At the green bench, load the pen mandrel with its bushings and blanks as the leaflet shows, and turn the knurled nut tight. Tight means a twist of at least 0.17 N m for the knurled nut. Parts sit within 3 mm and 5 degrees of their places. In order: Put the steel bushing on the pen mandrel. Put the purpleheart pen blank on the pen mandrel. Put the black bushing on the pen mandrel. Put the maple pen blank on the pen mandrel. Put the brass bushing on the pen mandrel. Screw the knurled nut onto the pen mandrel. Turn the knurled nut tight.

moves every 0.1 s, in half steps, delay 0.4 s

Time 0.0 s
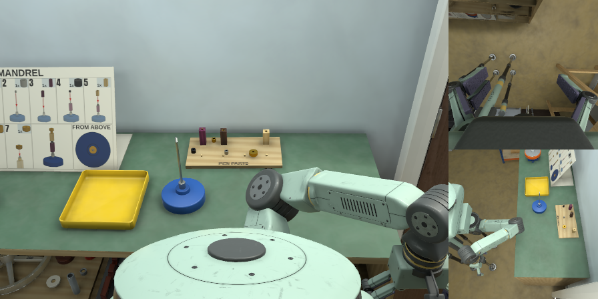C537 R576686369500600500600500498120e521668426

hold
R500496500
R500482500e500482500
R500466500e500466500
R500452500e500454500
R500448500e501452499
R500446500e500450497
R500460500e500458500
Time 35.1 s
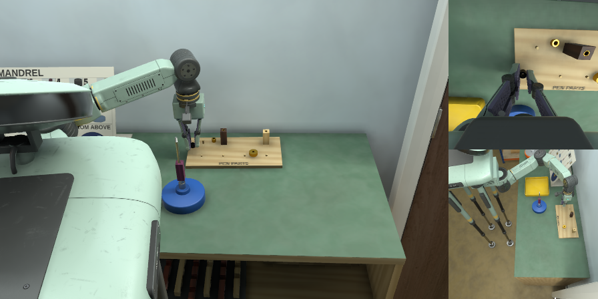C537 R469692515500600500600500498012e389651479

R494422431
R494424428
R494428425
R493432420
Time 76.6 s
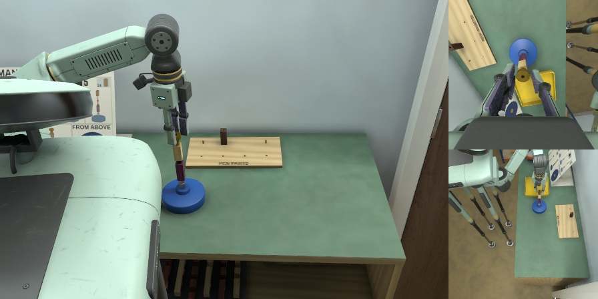C537 R465653469500600500469500405032e380622457

hold
hold
R500500500500506500500e502510510
R499500501500546500500e508532532
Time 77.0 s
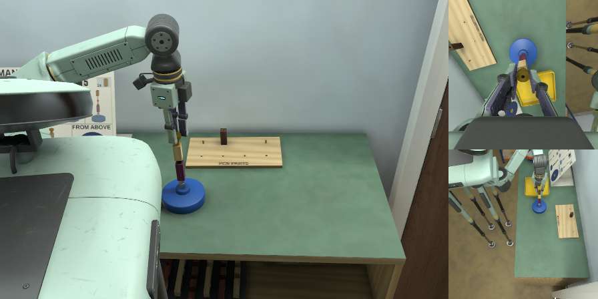C537 R465653469500600500468500405024e380622457

R499500501500588500500
R499500501500610500500e524564559
R499500501500612500500
R499500501500614500500e519536532
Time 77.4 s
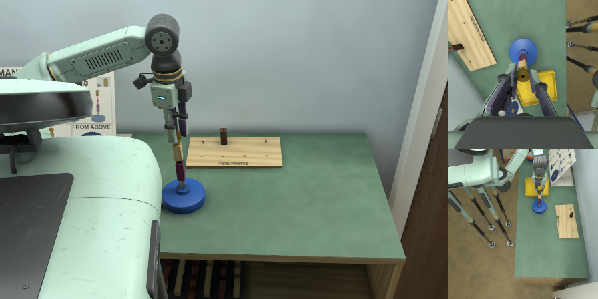C537 R465653469500600500464500407023e381622458

R499500501500612500500e506508508
R501500501500612500500e500498500
R500500503500614500500e500500500
R501500501500614500500e499498499
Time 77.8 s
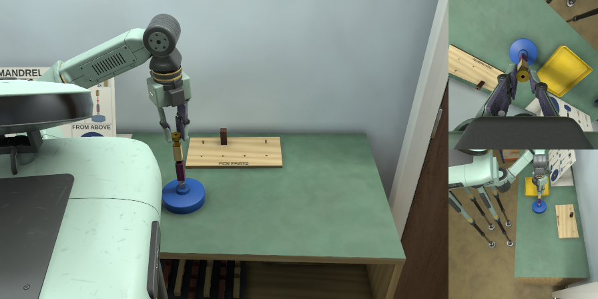C537 R465653469500600500408500460023e385634469

R501500501500612500500e499498499
R501500501500614500500e499498499
R501500501500614500500e500500500
R501500501501612499500e500500500
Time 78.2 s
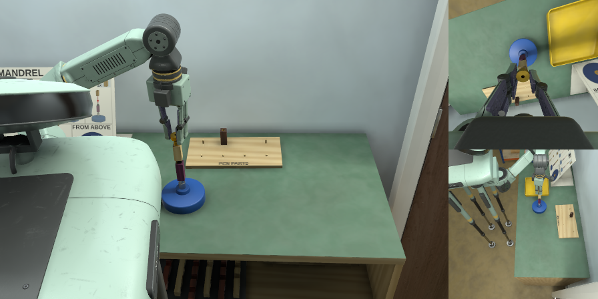C537 R465653469500600500408500540023e386636470

R501500501501612499500e500500500
R501500501500614500500e500500500
R503500500500614500500e501498499
R501500499500612500500e500500500
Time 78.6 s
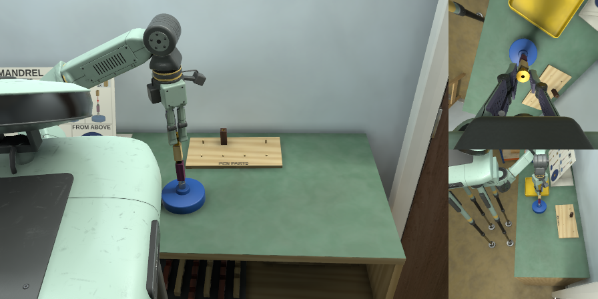C537 R465653469500600500467500594023e386635470

R501500499500610500500e500500500
R501500499500614500500e500500500
R501500499500612500500e499500499
R501500499500616500500e500500500
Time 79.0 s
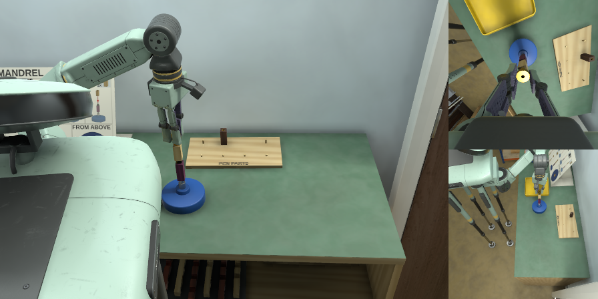C537 R465653469500600500548500588023e386635470

R501500499500612500500e500500500
R501500499500612500500e500500500
R499500499500614500500e499500499
R499500499500616500500e499500499
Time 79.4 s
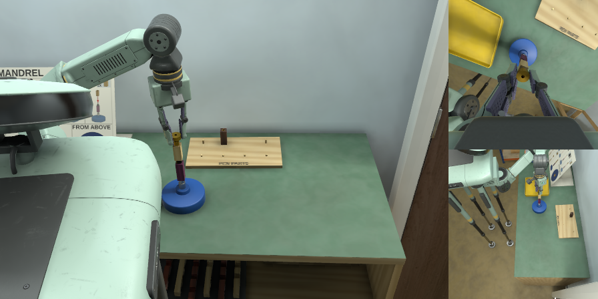C537 R465653469500600500597500524023e386635470

R499500499500616500500e500498500
R499500499500612500500e500498500
R499500499500604500510e500500500
R500500500500568500509e500500500
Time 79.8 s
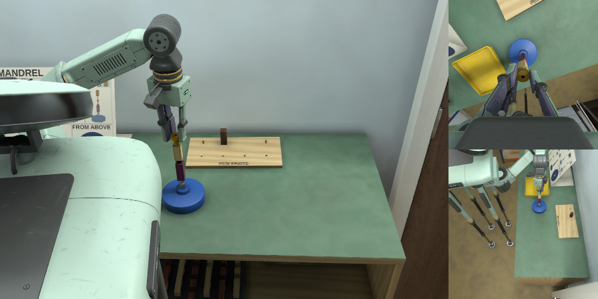C537 R465653469500600500577500437023e386636470

hold
R500500500
hold
hold
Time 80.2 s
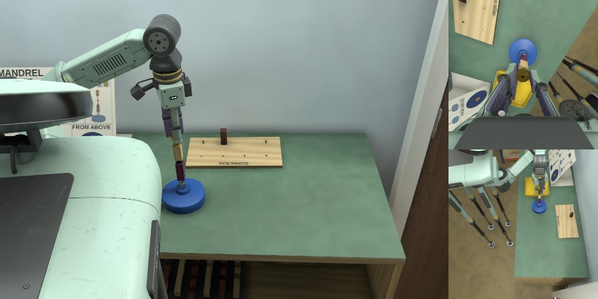C537 R465653469500600500522500402025e386636470

R500500500500454500500
R500500500500408500500e476448453
R500498500500388500500
R500498500500386500500e488466466
R499500501500388500500e497494494
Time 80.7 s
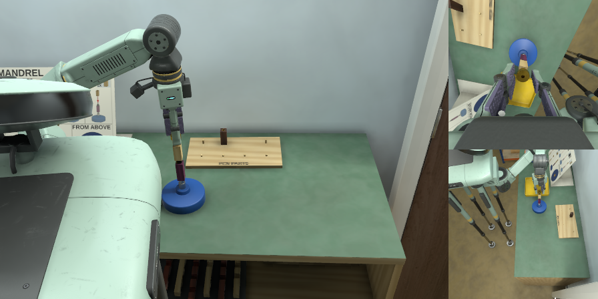C537 R465653469500600500518500402032e386636470

R500502503500386500500e499500501
R500500500500388500500e497498497
R501500499500386500500e499500499
R500500500500386500500e500504503
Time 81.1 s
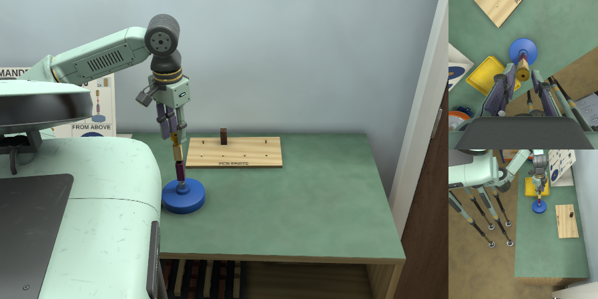C537 R465653469500600500579500439032e382626461

R499500501500390500500e500506506
R500500500501386499500e499500499
R500500500501386499500e499498499
R500500500500384500500e500500500
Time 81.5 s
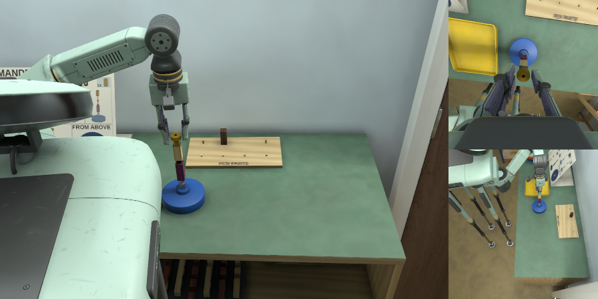C537 R465654469500600500598500517032e382626461

R500500500500386500500e502504504
R500500500500388500500e500498497
R500500500500386500500e498496496
R500500500500386500500e499500499
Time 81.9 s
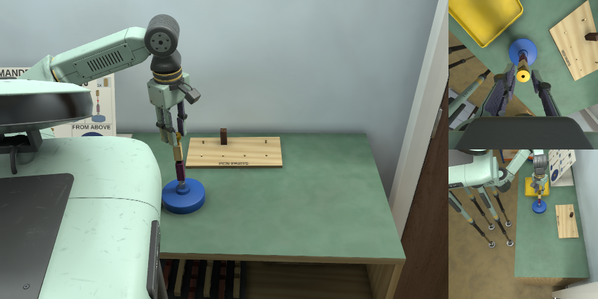C537 R465654469500600500555500583032e381626461

R500500500500386500500e500504503
R500500500500388500500e499500499
R500498500500388500500e497496497
R500498500500388500500e499498499
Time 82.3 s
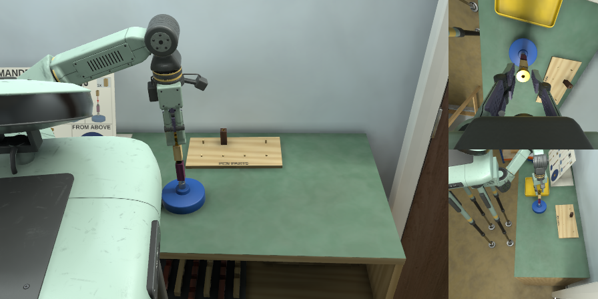C537 R465654469500600500476500597032e381626461

R500500500500384500500e500504503
R500502500500386500500e500504503
R500500500500388500500e499498499
R499500499500386500500e499498499
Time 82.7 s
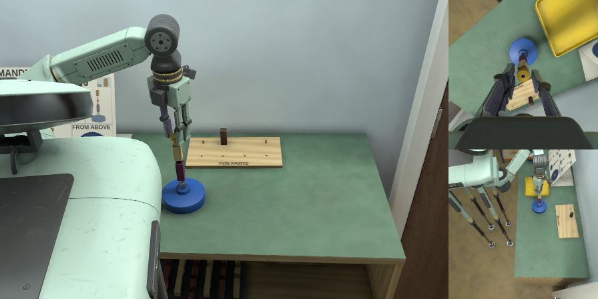C537 R465653469500600500412500548032e381625461

R499500499500386500500e500502500
R500500500500388500500e497488489
R501500501500394500500e495476476
R500500500500432500500
